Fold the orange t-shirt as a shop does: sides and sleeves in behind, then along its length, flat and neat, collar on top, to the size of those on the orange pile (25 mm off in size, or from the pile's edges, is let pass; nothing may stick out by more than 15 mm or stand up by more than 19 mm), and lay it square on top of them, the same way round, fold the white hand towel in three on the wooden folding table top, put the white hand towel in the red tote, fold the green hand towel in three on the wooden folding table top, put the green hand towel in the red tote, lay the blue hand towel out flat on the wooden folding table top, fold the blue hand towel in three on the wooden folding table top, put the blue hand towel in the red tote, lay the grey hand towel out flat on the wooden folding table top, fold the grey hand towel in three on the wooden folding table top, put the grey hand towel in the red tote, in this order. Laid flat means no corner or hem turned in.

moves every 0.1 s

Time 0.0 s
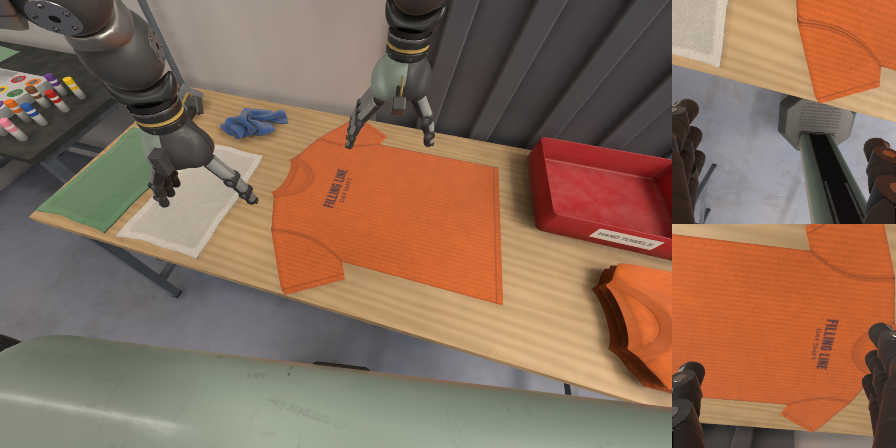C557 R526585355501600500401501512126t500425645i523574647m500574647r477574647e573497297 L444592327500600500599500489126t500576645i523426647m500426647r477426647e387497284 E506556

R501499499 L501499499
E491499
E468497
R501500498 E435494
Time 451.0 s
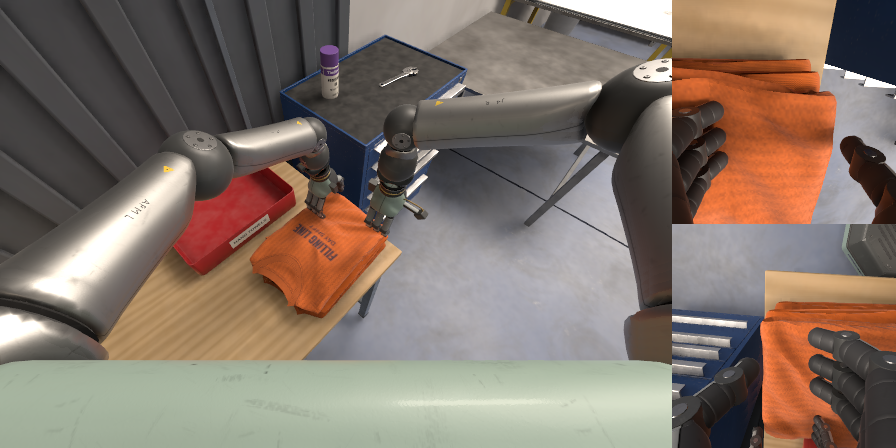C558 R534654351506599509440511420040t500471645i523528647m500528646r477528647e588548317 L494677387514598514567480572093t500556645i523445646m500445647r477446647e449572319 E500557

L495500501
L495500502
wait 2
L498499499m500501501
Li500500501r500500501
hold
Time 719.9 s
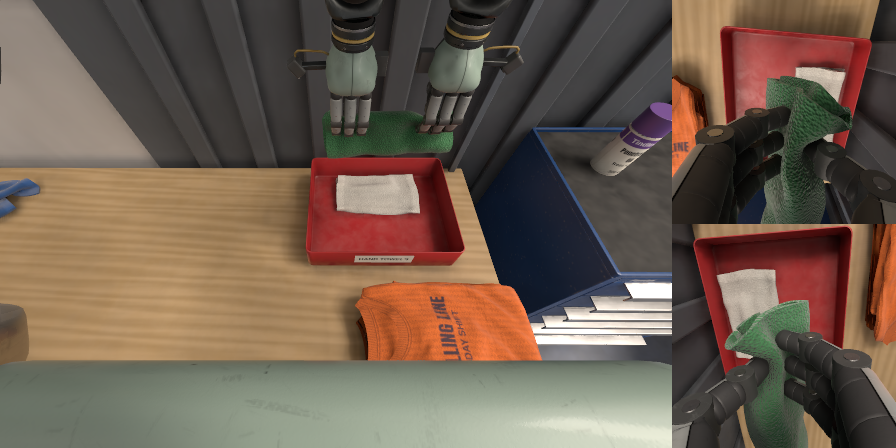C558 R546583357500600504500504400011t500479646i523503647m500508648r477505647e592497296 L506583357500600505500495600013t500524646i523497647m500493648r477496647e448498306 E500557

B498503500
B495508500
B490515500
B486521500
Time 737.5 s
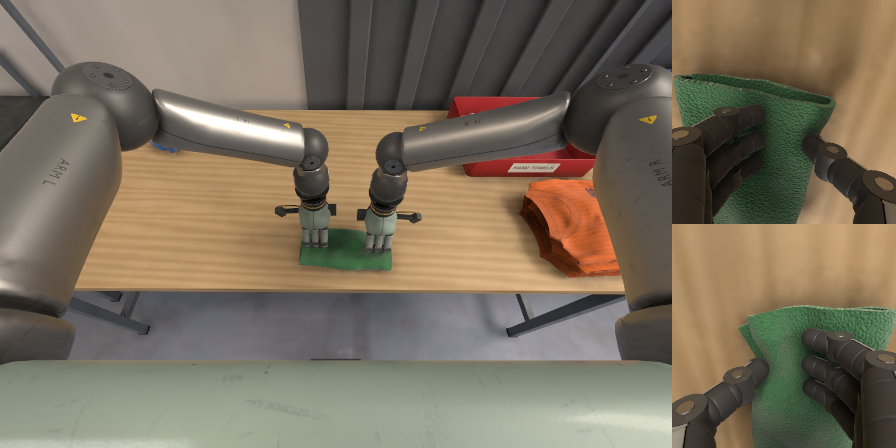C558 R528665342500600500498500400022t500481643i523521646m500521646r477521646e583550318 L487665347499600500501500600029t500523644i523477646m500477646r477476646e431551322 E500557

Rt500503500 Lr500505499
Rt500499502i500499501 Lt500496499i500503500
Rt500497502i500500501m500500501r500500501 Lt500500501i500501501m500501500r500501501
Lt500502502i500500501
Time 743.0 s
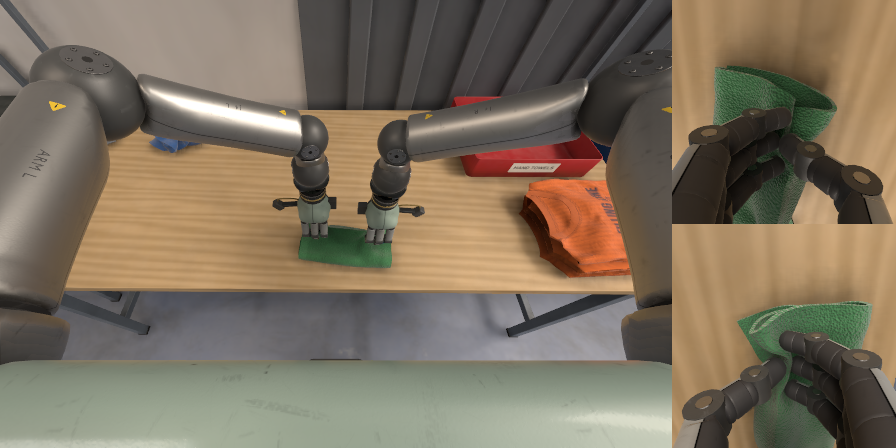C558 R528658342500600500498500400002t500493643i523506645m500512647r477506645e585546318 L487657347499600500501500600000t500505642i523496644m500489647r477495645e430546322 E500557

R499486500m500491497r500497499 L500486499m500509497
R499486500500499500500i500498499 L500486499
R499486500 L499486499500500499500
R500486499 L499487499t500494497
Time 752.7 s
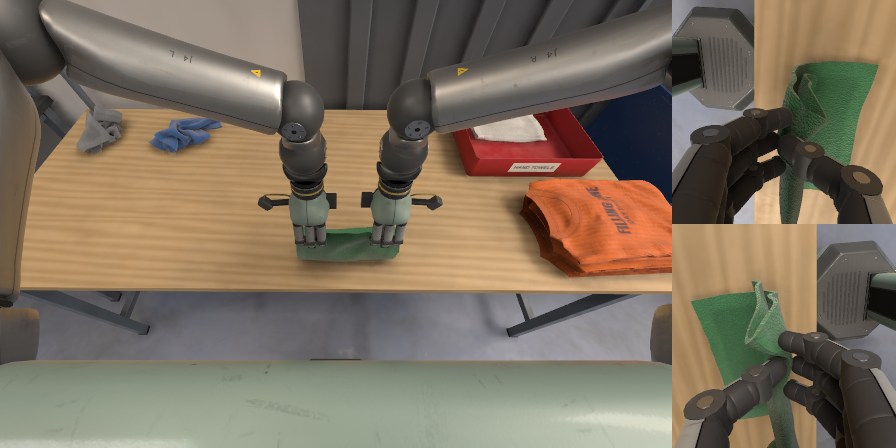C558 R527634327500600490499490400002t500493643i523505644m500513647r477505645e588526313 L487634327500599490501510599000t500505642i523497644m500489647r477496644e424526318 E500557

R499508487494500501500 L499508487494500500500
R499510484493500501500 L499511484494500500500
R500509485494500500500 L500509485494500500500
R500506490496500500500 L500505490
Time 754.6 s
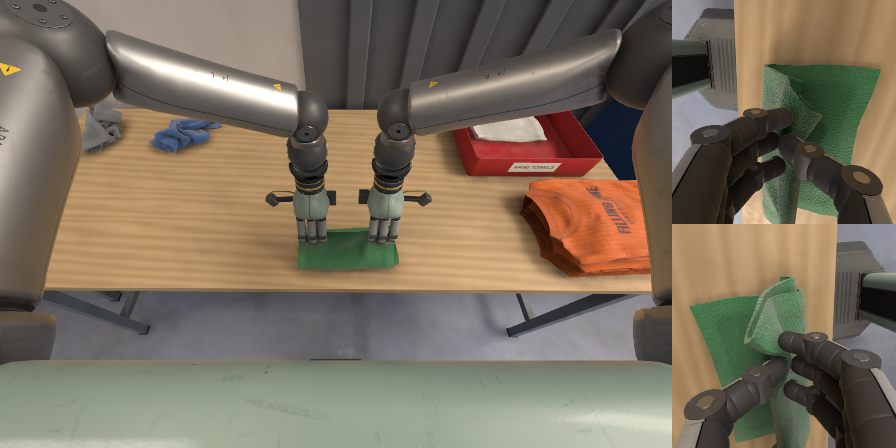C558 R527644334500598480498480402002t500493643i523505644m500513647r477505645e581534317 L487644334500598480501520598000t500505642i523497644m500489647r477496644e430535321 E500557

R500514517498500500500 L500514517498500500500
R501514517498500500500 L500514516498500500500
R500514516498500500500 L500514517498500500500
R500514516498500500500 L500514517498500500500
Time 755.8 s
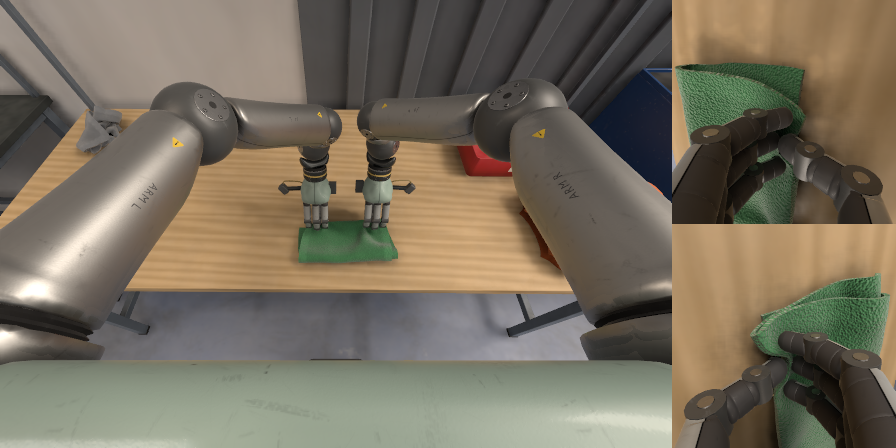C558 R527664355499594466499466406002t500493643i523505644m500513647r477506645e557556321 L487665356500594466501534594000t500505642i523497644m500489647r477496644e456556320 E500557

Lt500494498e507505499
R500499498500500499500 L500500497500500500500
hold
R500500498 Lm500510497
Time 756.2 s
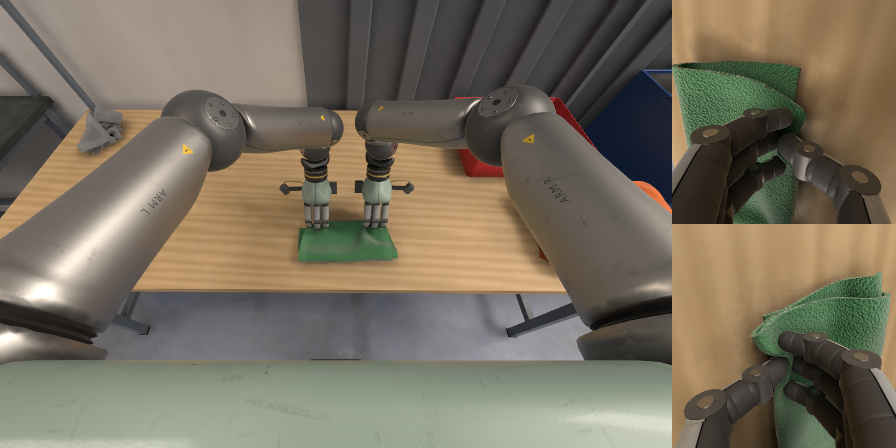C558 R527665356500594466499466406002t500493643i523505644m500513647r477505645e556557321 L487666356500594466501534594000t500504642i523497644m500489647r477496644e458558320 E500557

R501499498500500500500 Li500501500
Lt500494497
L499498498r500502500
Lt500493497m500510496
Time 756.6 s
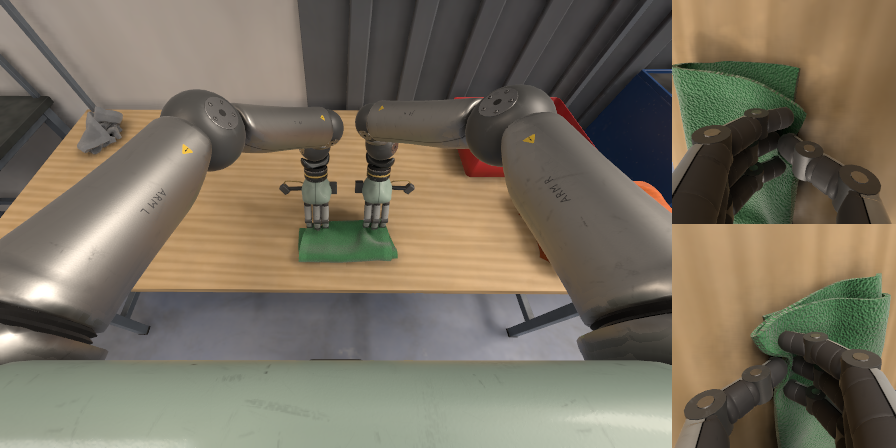C558 R527665356500594466499466406002t500493643i523505644m500513647r477505645e556557321 L487666357500594466501534594000t500504642i523498644m500489648r477496644e458558320 E500557

hold
L499499497i500501500m500511496r500503499
hold
L499499498
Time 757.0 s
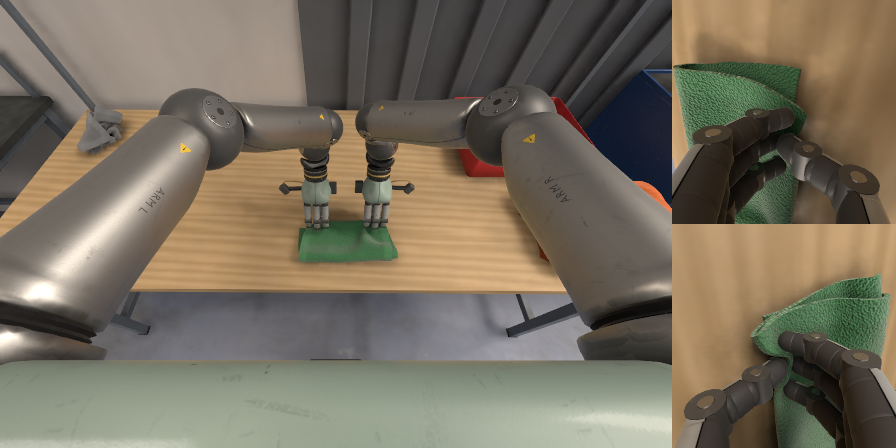C558 R528665356500594466499466406002t500493643i523505644m500513647r477505645e556557321 L487665356500594466501534594000t500503642i523498644m500491647r477497645e457558320 E500557

L499498498501500500500t500497498i500498500m500506497r500499500
L499495498504500500500t500508501i500489501m500497498r500490501
L499491498508500500500t500521503i500482502m500487499r500482502
L499487498512500500500t500522503i500481502m500486499r500482501e467486506
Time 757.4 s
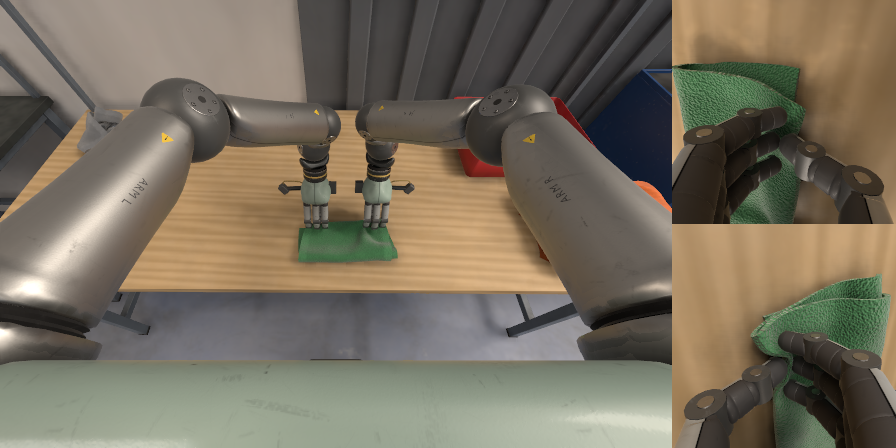C558 R527665356500594466499466406002t500493643i523505644m500513647r477505645e556557321 L487664356499596471501529596004t500509643i523490645m500487646r477489646e451554321 E500557

R499499498 L499487495514500500500t500518502i500485501m500487500r500485501
L499492488514500500500i500491501
L501496485513500499500
L501500485512500499500
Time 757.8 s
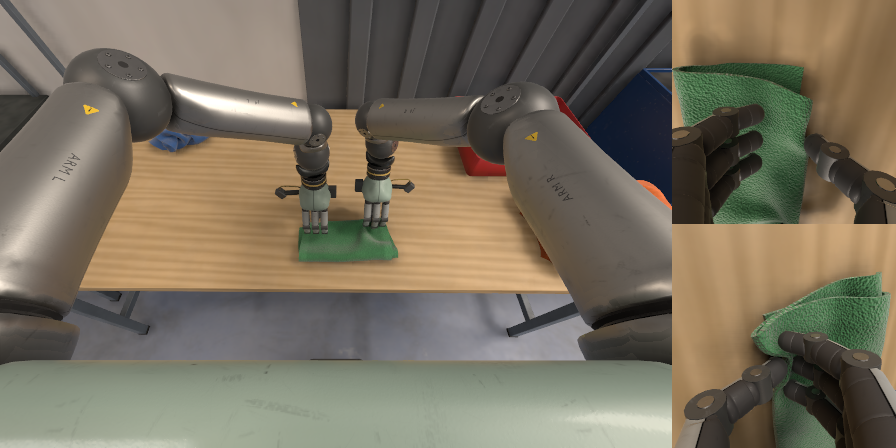C558 R527664356500594466499466406002t500493643i523505644m500513647r477505645e556557321 L487659353500600492501508600034t500526645i523475647m500475646r477475646e436547322 E500557

L500504488509500500500
L500510493t500501500
L500512496
L500510498
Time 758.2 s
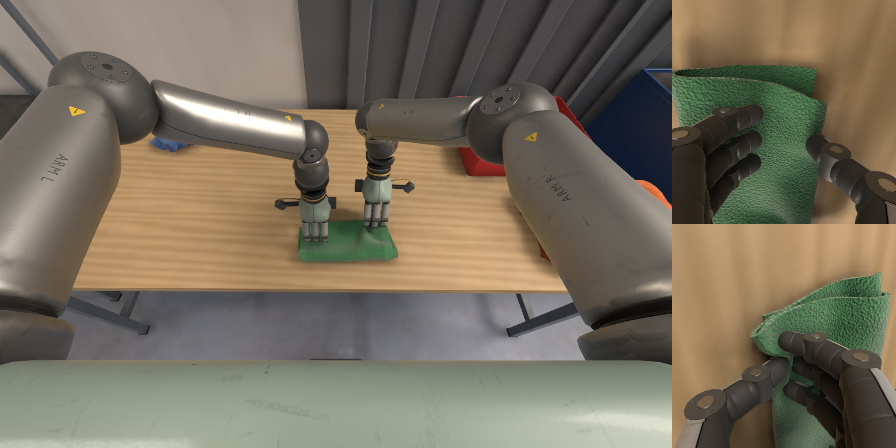C558 R527664356500594466499466406002t500493643i523505644m500513647r477505645e556557321 L487663351500600500501500600035t500527645i523475647m500474646r477474647e433549322 E500557

L500505498
hold
hold
hold
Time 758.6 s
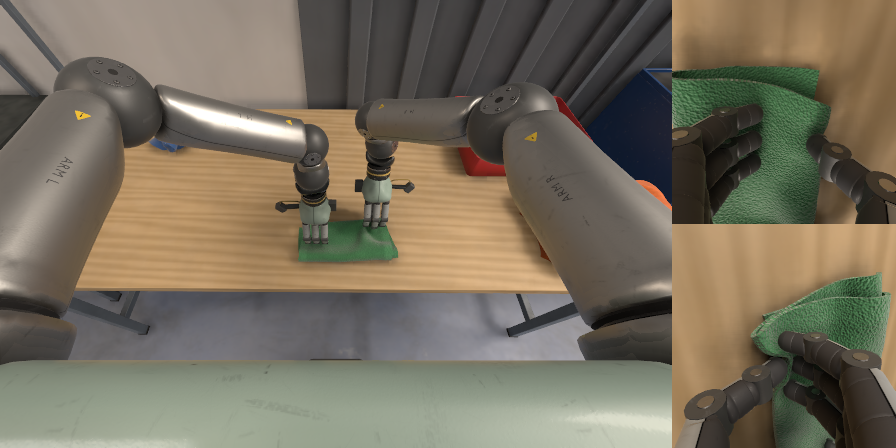C558 R527664356500594466499466406002t500493643i523505644m500513647r477505645e556557321 L487665350500600500501500600035t500527645i523475647m500474646r477474647e433550322 E500557

hold
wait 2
L501500500
hold
hold
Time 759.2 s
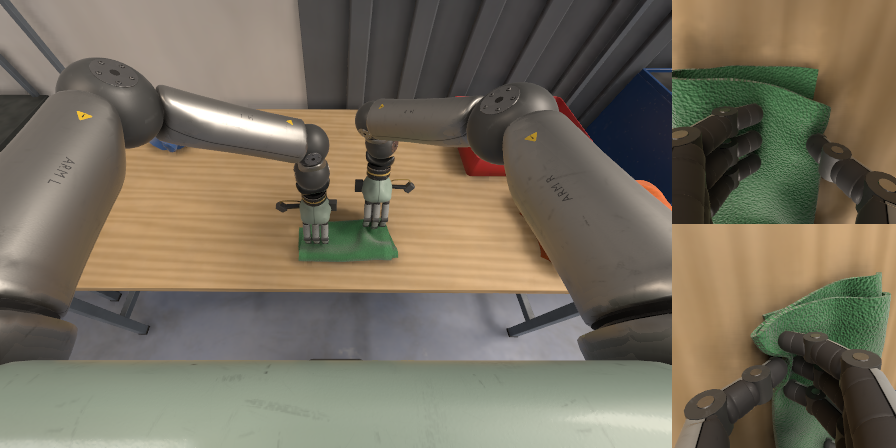C558 R527664356500594466499466406002t500493643i523505644m500513647r477505645e556557321 L487665350500600500502500600035t500527645i523475647m500474646r477474647e433550322 E500557

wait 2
L500500499
L500501499
L500501499
hold
L500500499
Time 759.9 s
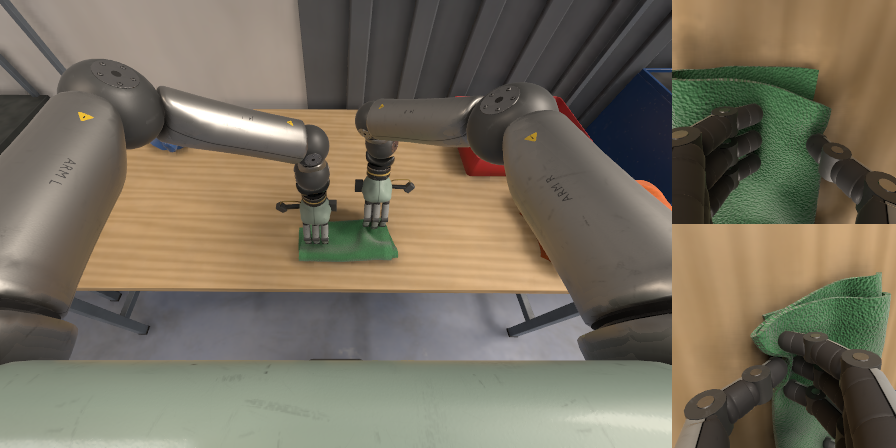C558 R527664356500594466499466406002t500493643i523505644m500513647r477505645e556557321 L487665350500600500502500600035t500527645i523475647m500474646r477474647e434550322 E500557

L500501499
Li500499500m500500501
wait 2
Lt500497500i500504500m500503500r500503500
Lt500495500i500505500m500506500r500505500
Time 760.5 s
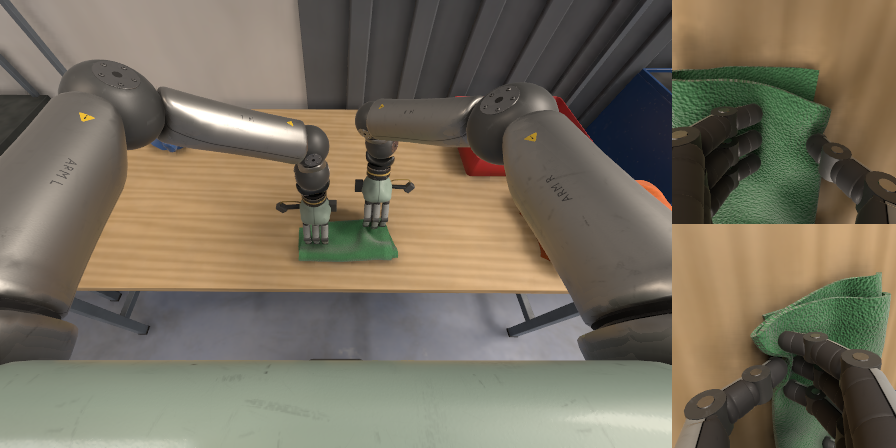C558 R527664356500594466499466406002t500493643i523505644m500513647r477505645e556557321 L487666350500600500502500600035t500527645i523475647m500475647r477474647e434550322 E500557

L500501499i500505500
Lt500495500i500505500m500506500r500505500
Lt500495500i500505500m500506500r500505500
Lt500495500i500505500m500506500r500505500
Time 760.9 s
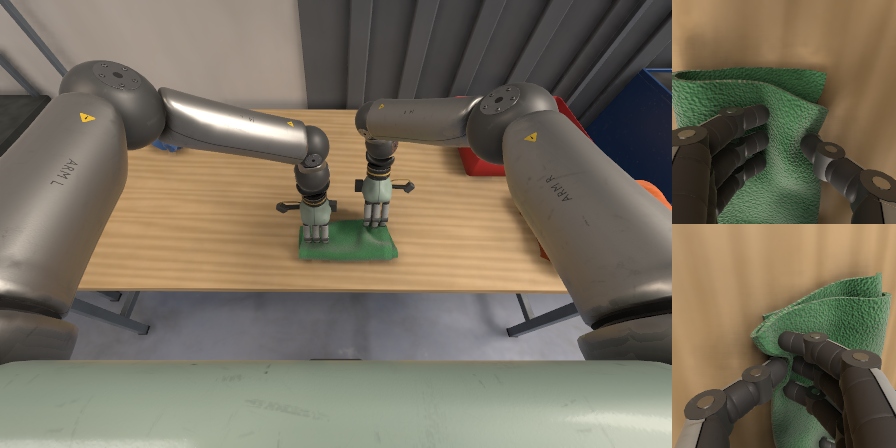C558 R527664356500594466499466406002t500493643i523505644m500513647r477505645e556557321 L487666350500600499502501600025t500523645i523479647m500480647r477479647e434550322 E500557

Lt500495500i500505500m500506500r500505500
Lt500495500i500505500m500507499r500505500
L500501500t500494500i500506500m500507499r500505500
Lt500494500i500506500m500507500r500506500
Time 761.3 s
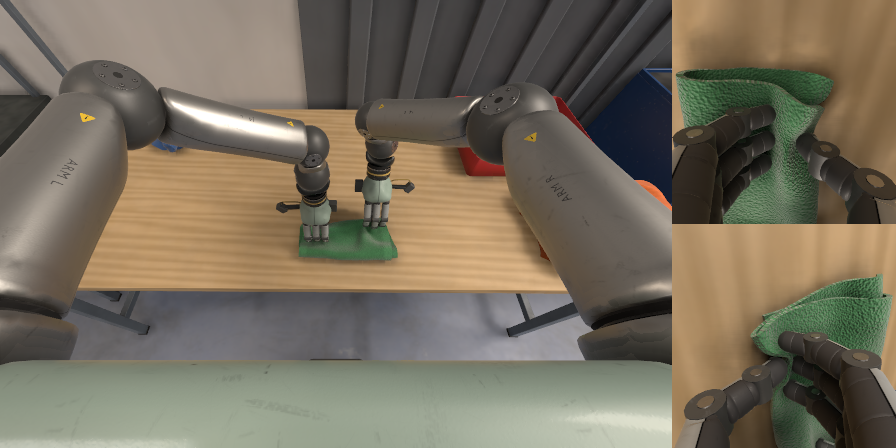C558 R527664356500594466499466406002t500493643i523505644m500513647r477505645e556557322 L487666351500600500502500600015t500519646i523485647m500486647r477484647e434550322 E500557

Lt500493499i500506499m500506499r500506499
Lt500498499i500507499m500508499r500506499
Lm500503499r500506500
Li500506500r500506500
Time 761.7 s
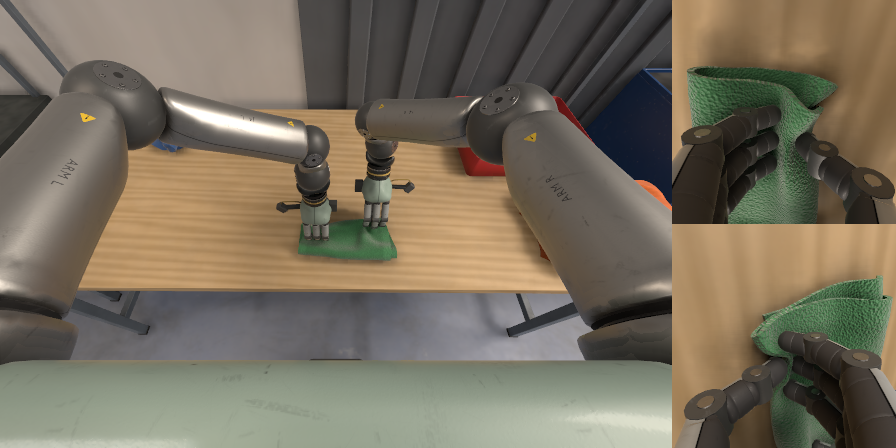C558 R527664356500594466499466406002t500493643i523505644m500513647r477505645e556557322 L487666351500600500502500600013t500519646i523489647m500488648r477489647e434550322 E500557

L499501499i500506500r500506500
Li500507499r500507499
Li500503499r500508499
Lr500508499
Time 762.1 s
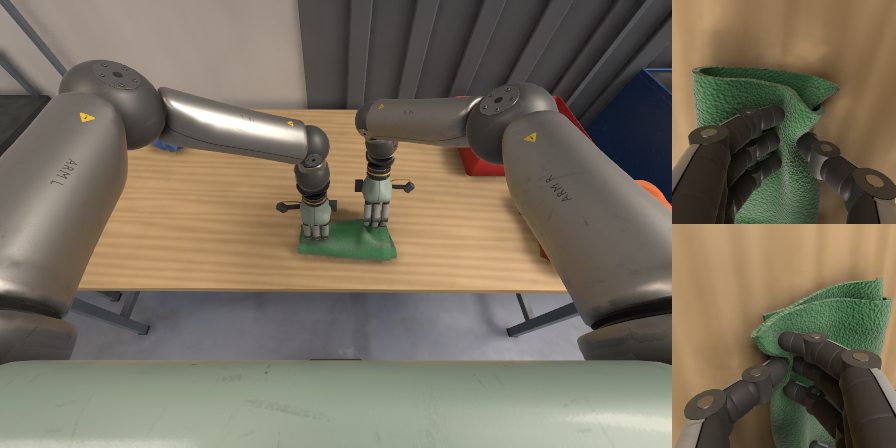C558 R527664356500594466499466406002t500493643i523505644m500513647r477505645e556557322 L487666351500600500502500600013t500520646i523491648m500489647r477492648e434550322 E500557

Lt500494498i500505498m500503499r500504498
L500500499t500489496i500508497m500505498r500505497
Lt500484494i500510496m500508497r500507496
L499501500r500508496
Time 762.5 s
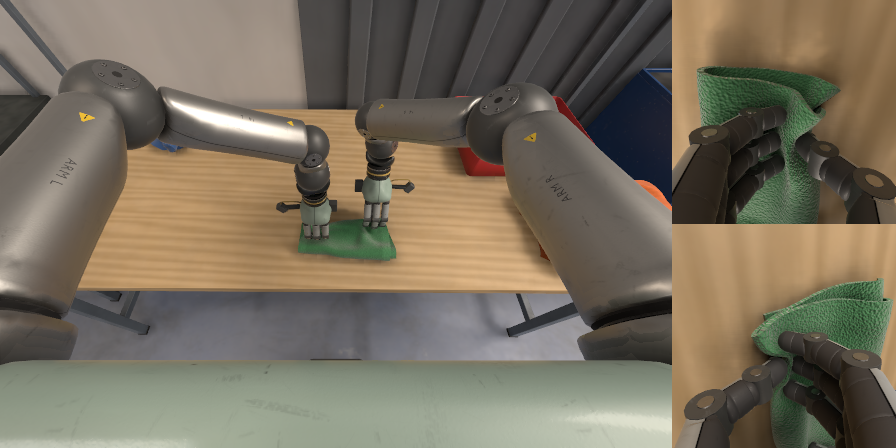C558 R527664356500594466499466406002t500493643i523505644m500513647r477505645e556557321 L487665350500600500502500600010t500518645i523493647m500491646r477495647e434550322 E500557

Lt500485494
Li500508497
hold
hold
L500501499
hold
L499501499
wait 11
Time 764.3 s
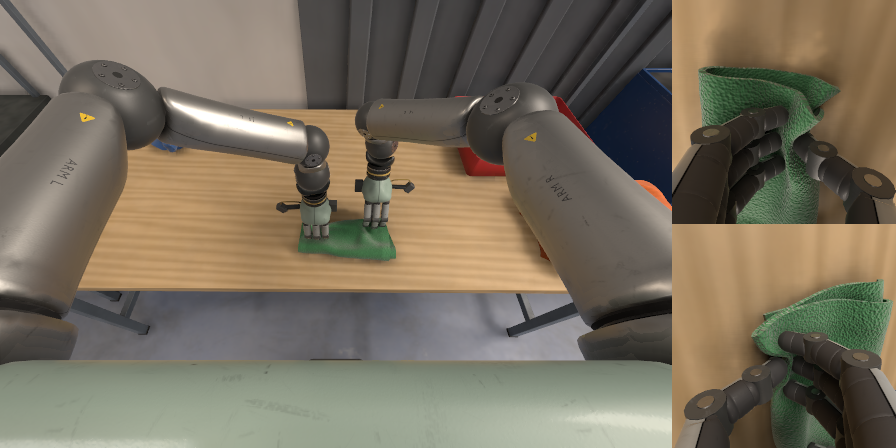C558 R527664356500594466499466406002t500493643i523505644m500513647r477505645e556557322 L487666351500600500502500600008t500517645i523494647m500491646r477496647e434550322 E500557

R501496497502500500500 L499497499
R501492496504500500500 L499493499
R501488495506500500500 L500488498
R500484495508500500500 L501484498
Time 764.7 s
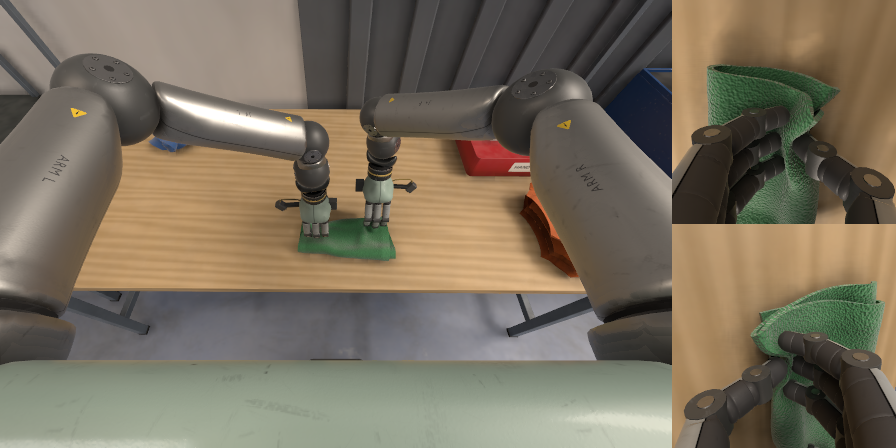C558 R528662355500596471499471404002t500493643i523505644m500513647r477505645e563553321 L487663350500600500502500600008t500516645i523495646m500491646r477496646e433549322 E500557

R500483494509500500500 L500482498
R500483494509500501500 L499482498
R500483494509500501500 L500482498
R500483494509500500500 L500482499
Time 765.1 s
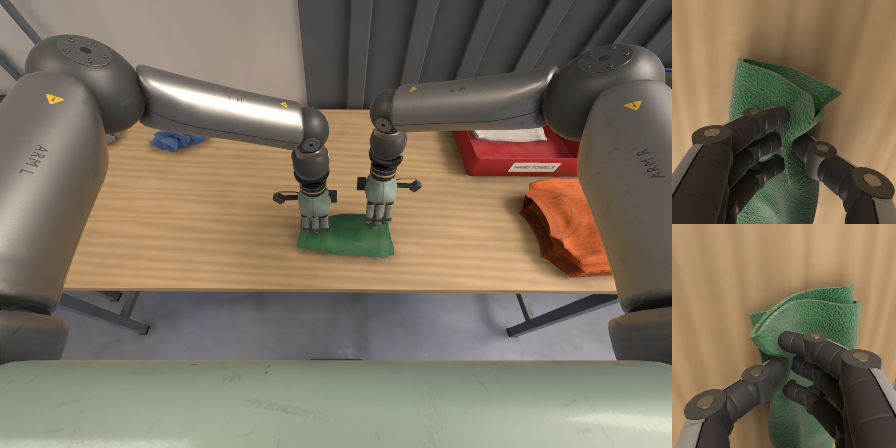C558 R527654353500599486499486401002t500493643i523505644m500513647r477505645e575546320 L487655350500600500502500600008t500516645i523495646m500491646r477496646e431544322 E500557

R500483494509500500500m500490497 L500483498
R500484494509501500500 L500483498
R500487495507501500500 L500486498
R500491496505500500500t500508496 L499490498
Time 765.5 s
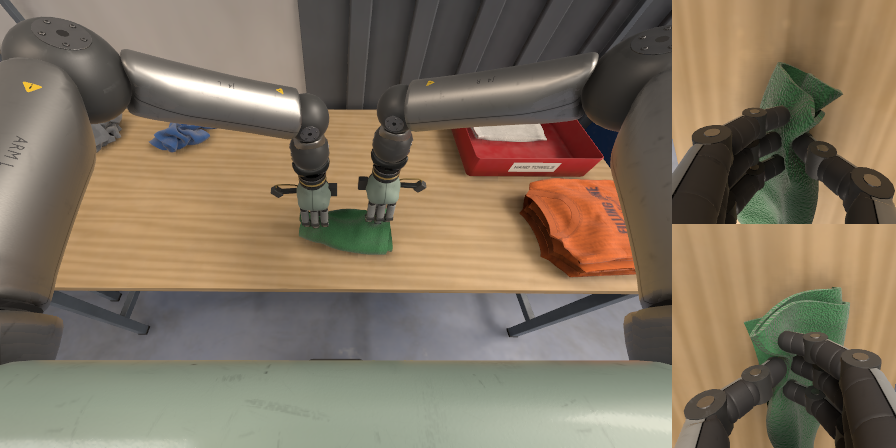C558 R528648352500600497498497400002t500493643i523505644m500513647r477505645e582541318 L487649350500600500501500600008t500516645i523495646m500491646r477496646e430540321 E500557

R500495498 L499494499
hold
hold
hold
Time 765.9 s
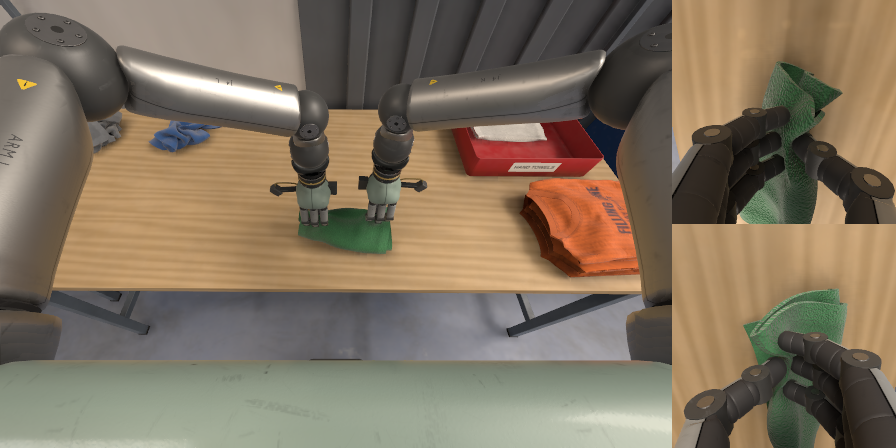C558 R528647351500600500498499400002t500493643i523505644m500513647r477505645e583540318 L487648349500600500501500600008t500516645i523495646m500491646r477496646e429539321 E500557

hold
hold
R500500498
hold
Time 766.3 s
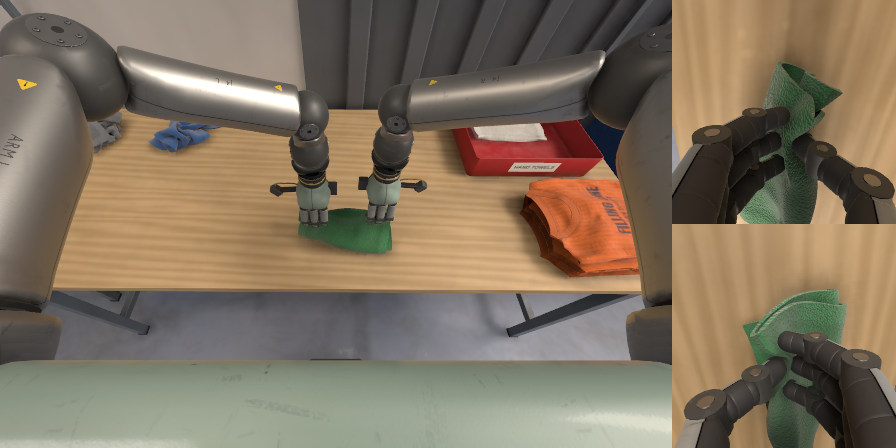C558 R528647351500600499498499400002t500493643i523505644m500513647r477505645e583540318 L487648349500600500501500600008t500516645i523495646m500491646r477496646e429539321 E500557

hold
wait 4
R500501500 L500502500
R500505502 L500506501
R500509503501500500500 L500510502501500499500
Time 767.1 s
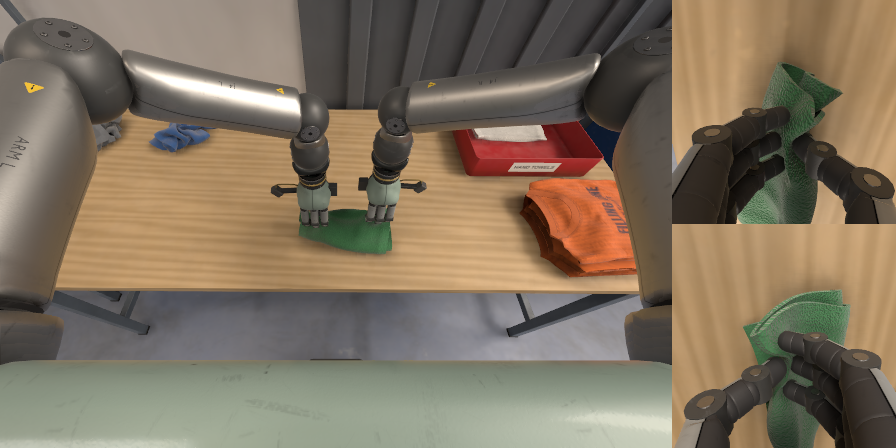C558 R528649352500600499498499400002t500493643i523505644m500513647r477505645e583541318 L487650350500600500502500600008t500516645i523495646m500491646r477496646e430540321 E500557

R500511504 L500512503
R499511505 L499513503
R499511505 L500513502
R500511505 L500513503
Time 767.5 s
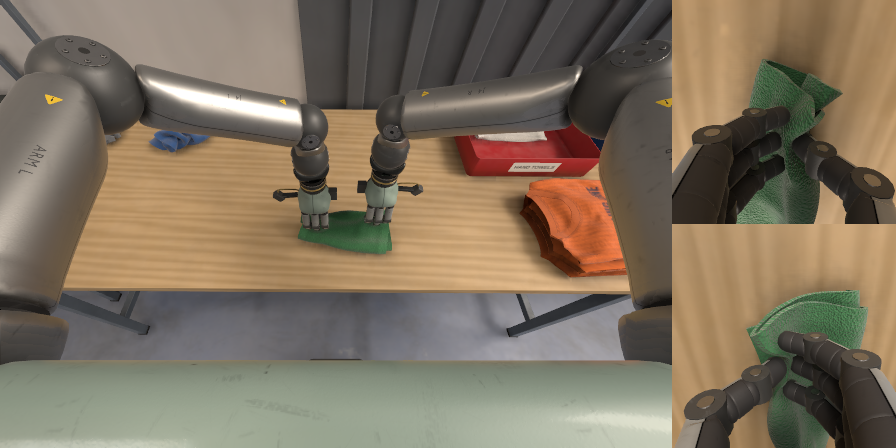C558 R528654355500600500498500400002t500493643i523505644m500513647r477505645e581544319 L488656352501600500502500600008t500516645i523495646m500491646r477496646e431544322 E500557

R500510506501500499500 L499513505
R500509506 L499512507
R499507507 L500510508
R500506508 L500510508
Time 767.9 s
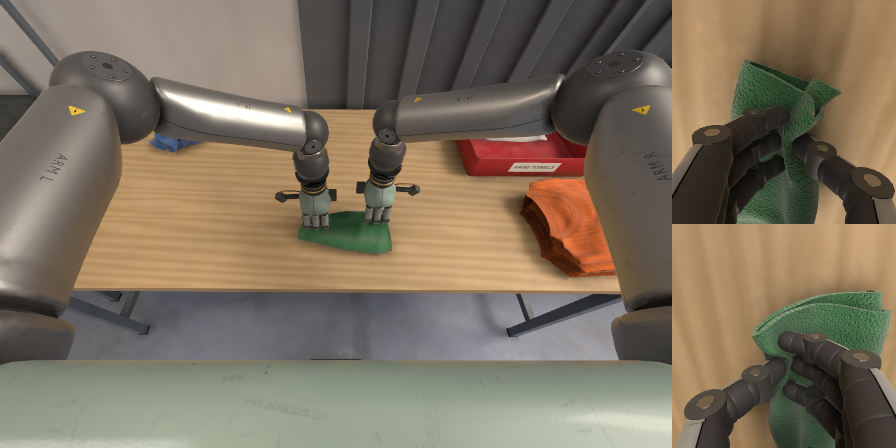C558 R528658358500600501499501400002t500493643i523505644m500513647r477505645e578547319 L487661355501600500501500600008t500516645i523495646m500491646r477496646e433548322 E500557

R500506507 L500510508e511506501
R500506505 L500508507
R500504504 L500506504
L500503501
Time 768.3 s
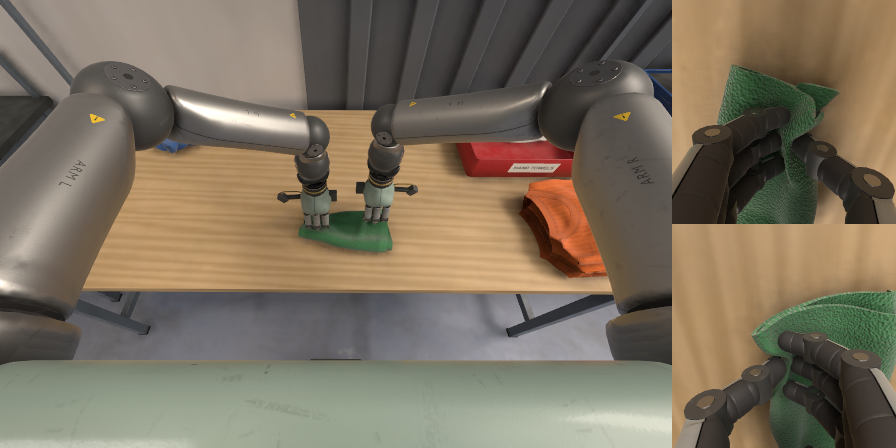C558 R528662361500600500499500400002t500493643i523505644m500513647r477505645e576550320 L487665358501600500501500600008t500516645i523495646m500491646r477496646e436551322 E500557

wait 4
Lt500487495
Lt500494497i500498499m500499499r500498499
Lt500507500i500484501m500487501r500483501
Lt500516500i500478500m500479500r500476500
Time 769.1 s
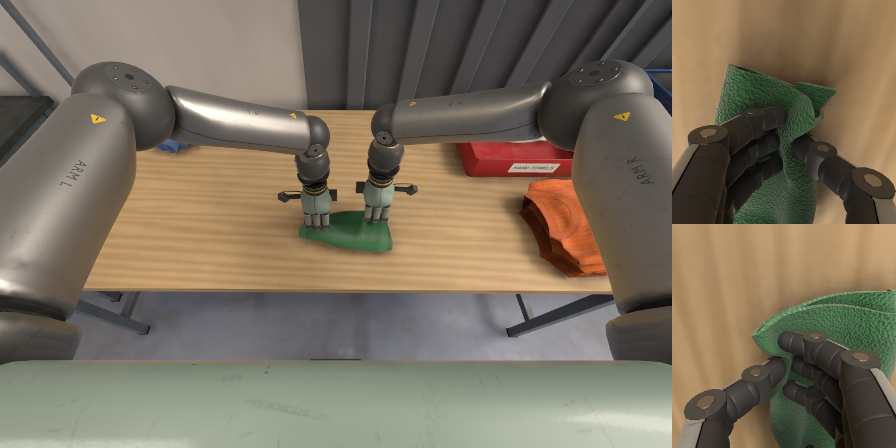C558 R528662361500600501498501400002t500493643i523505644m500513647r477505645e576550320 L488665359501600500501500600009t500516645i523494646m500489646r477494646e436551322 E500557

Lt500518500i500480500m500480500r500478500
Lt500514500i500479499m500482499r500480499
Lt500507500i500483500m500487500r500485500
Lt500502500i500487500m500491500r500488500
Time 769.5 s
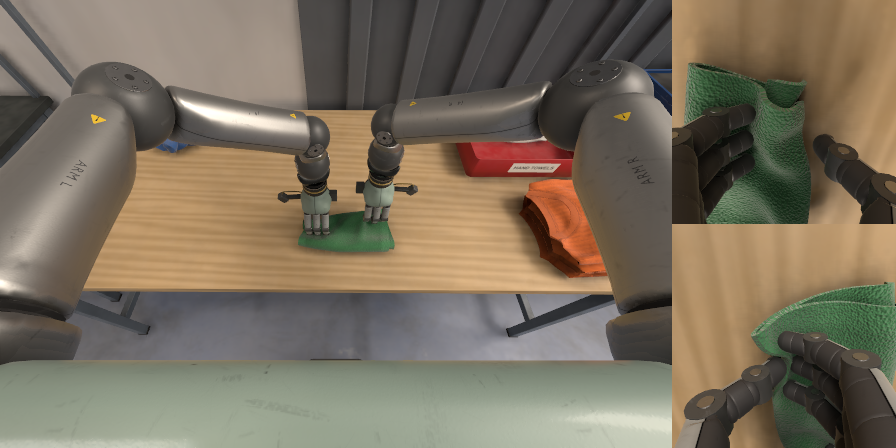C558 R528662361500600501498501400002t500493643i523505644m500513647r477505645e576550320 L488665358501600500501500600050t500534645i523467646m500466646r477467646e436551322 E500557

hold
L499500499i500497500m500499500r500496500
Li500500501m500501500r500499500
Li500502500m500502500r500501500
L500500499i500504501m500503501r500503501
Li500505500m500504501r500503501
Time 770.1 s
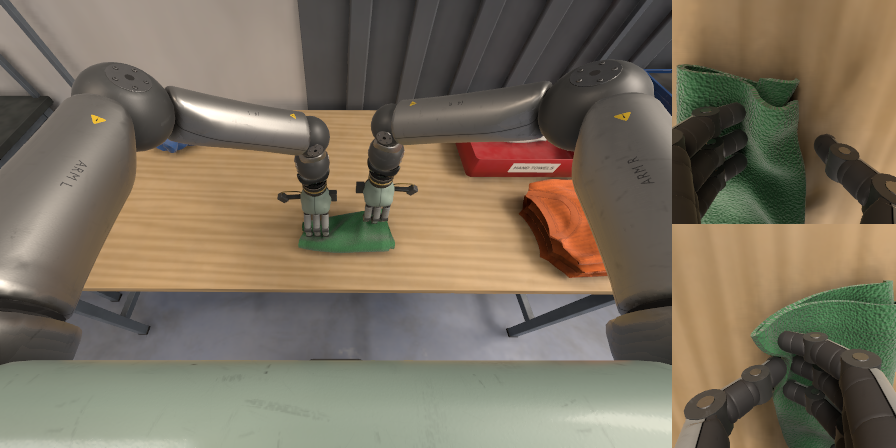C558 R528662361500600501498501400002t500493643i523505644m500513647r477505645e576550320 L488665358501600500501500600053t500534645i523462646m500463646r477463646e436551322 E500557

Li500505500m500505501r500504501
Li500505500r500504500
Li500505500m500504500r500504500
hold
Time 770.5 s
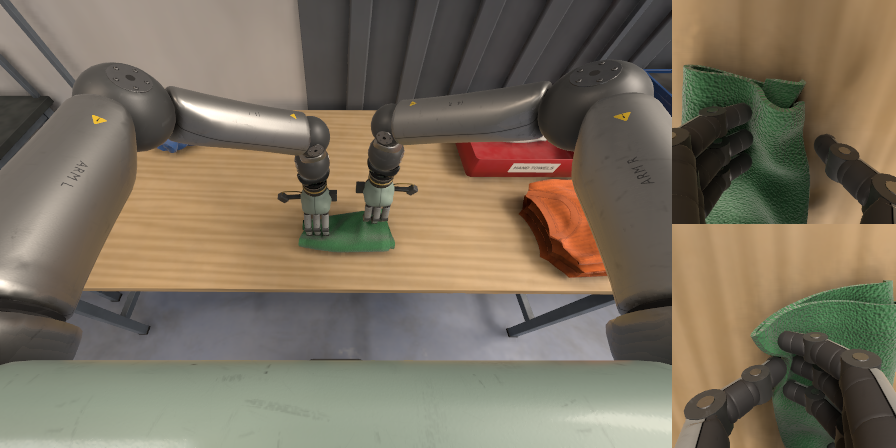C558 R528662361500600501498501400002t500493643i523505644m500513647r477505645e576550320 L488665358501600500501500600049t500534645i523466647m500467647r477466647e436551322 E500557

Li500503500r500503500
hold
Li500502500
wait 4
Li500501500
hold
Lm500499499
Lr500500499
Lt500498500i500502500m500502500r500502500
L499497498t500495500i500505500m500504501r500505500
L499494497t500495500i500505500
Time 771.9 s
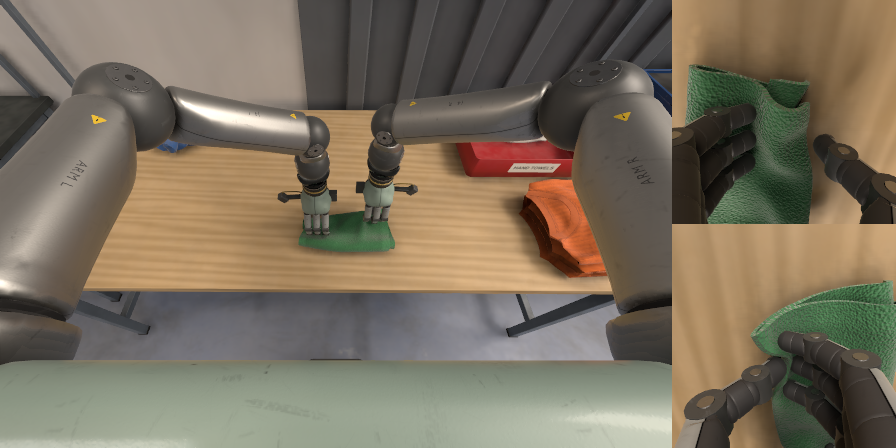C558 R528662361500600501498501400002t500493643i523505644m500513647r477505645e576550320 L487665358501600500502500600044t500532645i523470647m500471646r477470647e436551322 E500557

L500490497500500501500t500495500i500505500m500505500r500505500
L500487495t500495500i500505500m500505500r500505500
L500490491t500497500i500501500m500501500r500501500
L499495487t500496499i500502500m500502500r500502500
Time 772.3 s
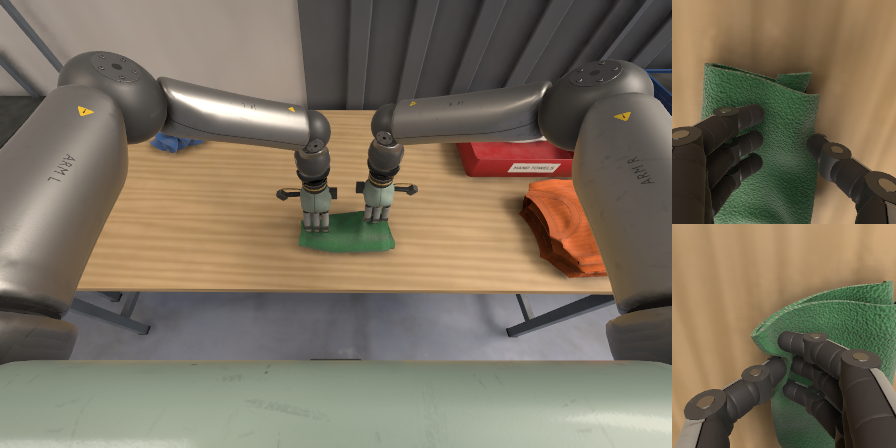C558 R528662361500600501498501400002t500493643i523505644m500513647r477505645e576550320 L487661356500600500502500600034t500527645i523476647m500476647r477476647e435548322 E500557

L499499485t500499500
L499500485t500498500
L500500487t500493498i500504499m500504499r500503499
L500499491t500499500i500501500m500501500r500501500
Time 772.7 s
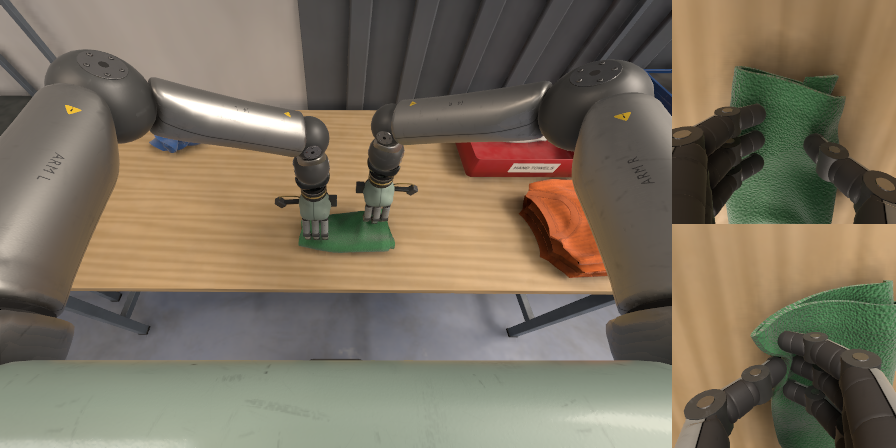C558 R528662361500600501498501400002t500493643i523505644m500513647r477505645e576550320 L487661351500600500502500600031t500525645i523477647m500477647r477477646e432548322 E500557

L500499495t500496499i500503500m500503500r500503500
Lt500502501i500499501m500499501r500500501
Li500499500m500499500
Lr500499500
Li500498500m500498500r500498500
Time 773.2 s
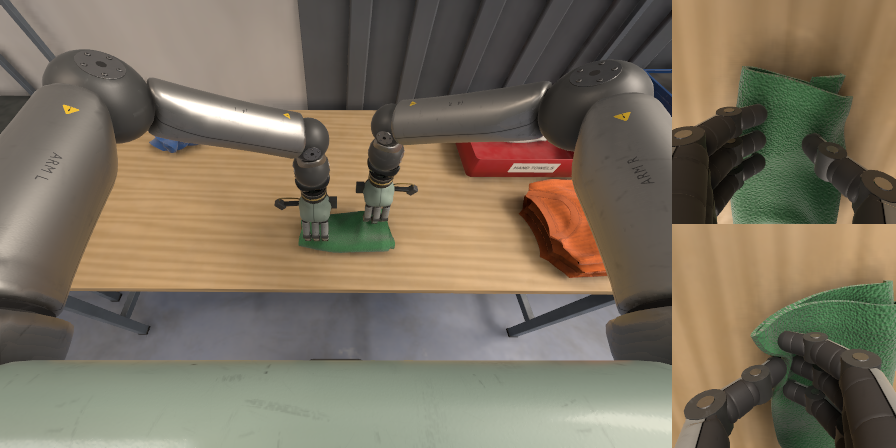C558 R528662361500600501498501400002t500493643i523505644m500513647r477505645e576550320 L487661350500600500501500600029t500524645i523478647m500478647r477478647e432548322 E500557

L499499501t500502500
L499500504
L500500507
L500500509
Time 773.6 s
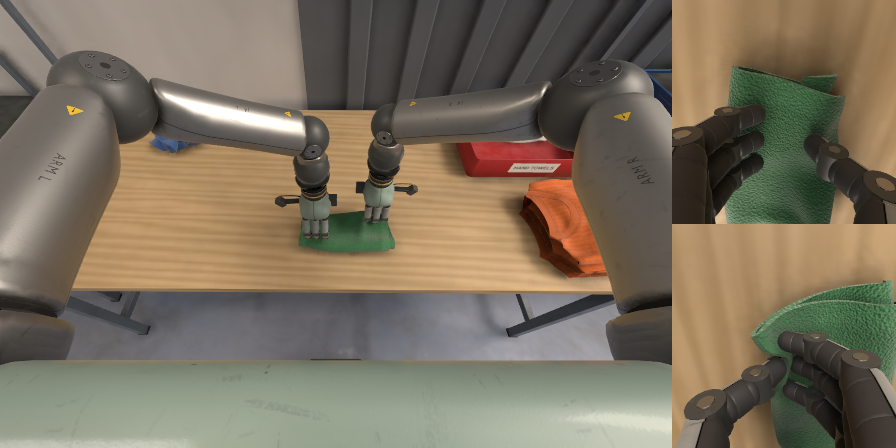C558 R528662361500600501498501400002t500493643i523505644m500513647r477505645e576550320 L487661352500600500502500600032t500525645i523477647m500476647r477476647e433548322 E500557

L500502508
L500504506
L499505503
L499504501
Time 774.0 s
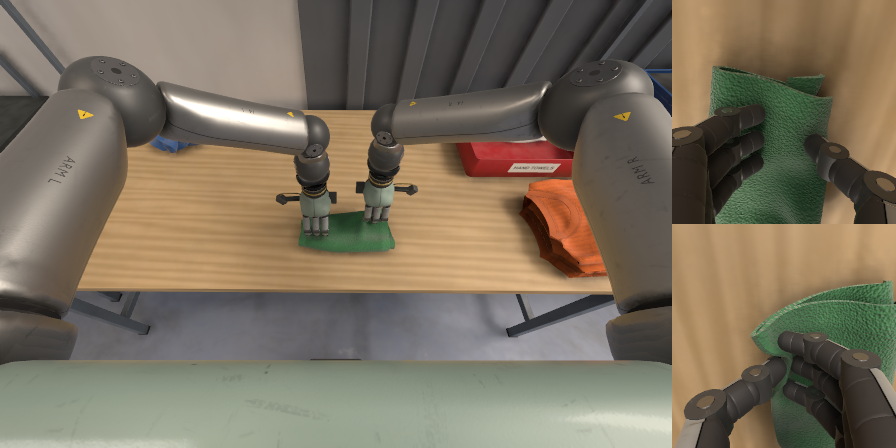C558 R528662361500600501498501400002t500493643i523505644m500513647r477505645e576550320 L487663355500600500501500600032t500526645i523476647m500476647r477476647e434549322 E500557

L500502499
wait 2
Lt500498500i500502500m500502500r500502500
L499500499t500495500i500505500m500505500r500506500
Li500505500m500505500
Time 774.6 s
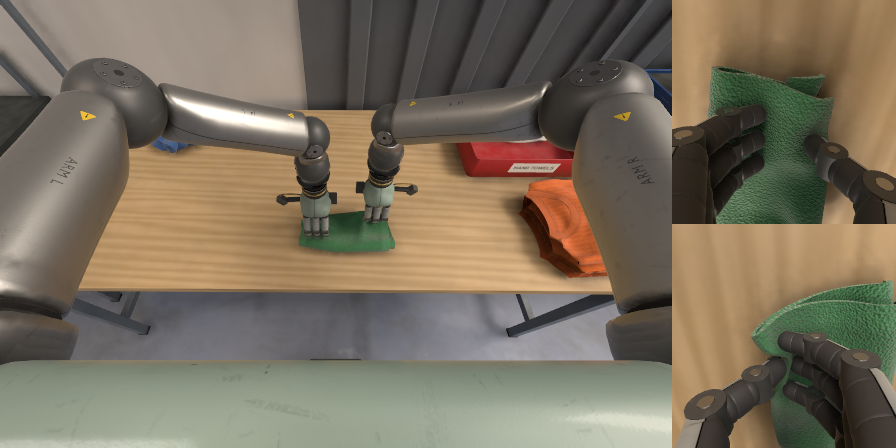C558 R528662361500600501498501400002t500493643i523505644m500513647r477505645e576550320 L487664355500600500502500600028t500524645i523478647m500478647r477478647e434550322 E500557

L500500499t500495500i500505500m500505500r500506500
L500500499t500495500i500505500m500505500r500506500
Lt500495500i500505500m500505500r500506500
Lt500495500i500505500m500506500r500506500
